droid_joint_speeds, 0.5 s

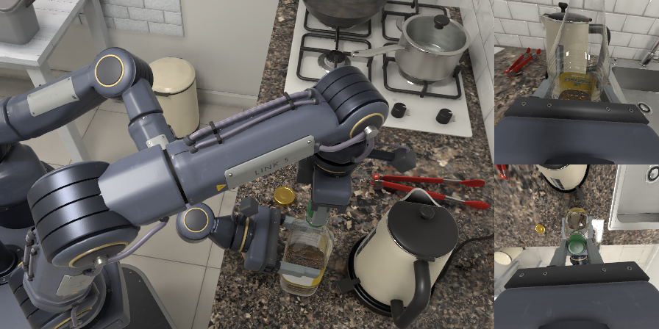R joints 0 16 -10 63 -17 97 -150, 462 -377 289, 0 1 -100, -66 -75 -1, 36. L joints -34 78 42 79 27 -50 109, 470 -386 134, 71 -67 -21, -69 -73 0, 77. Torso joints 528. Camera 157 -594 869, 36 48 -80, 81 -58 2

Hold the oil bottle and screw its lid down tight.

[0.01, -0.01, 0.00, 0.03, 0.00, -0.03, 0.00, 1.00, 0.00, 0.00, 0.00, 0.00, 0.00, 0.00, 0.00, 0.35, 0.000]
